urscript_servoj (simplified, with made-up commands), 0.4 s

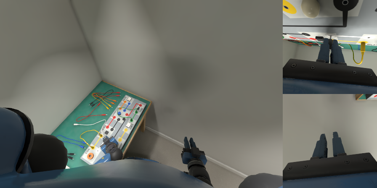R joints 0 -62 144 0 -21 0, 283 -216 255, 87 0 -49, 0 100 0, 18. L joints -37 -39 112 -49 -78 101, 257 288 67, 45 58 -68, -79 62 0, 10. Torso joints 805. Base. Camera 101 11 900, 57 9 -82, 16 -99 0
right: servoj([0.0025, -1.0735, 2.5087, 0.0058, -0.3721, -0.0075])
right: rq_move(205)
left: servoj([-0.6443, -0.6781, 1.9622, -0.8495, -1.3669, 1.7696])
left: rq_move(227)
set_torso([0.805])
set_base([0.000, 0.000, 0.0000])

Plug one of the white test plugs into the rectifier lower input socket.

right: servoj([-0.0178, -1.0709, 2.5096, -0.0394, -0.3768, 0.0439])
left: servoj([-0.6030, -0.6673, 1.9273, -0.8388, -1.3172, 1.7569])
left: rq_move(255)
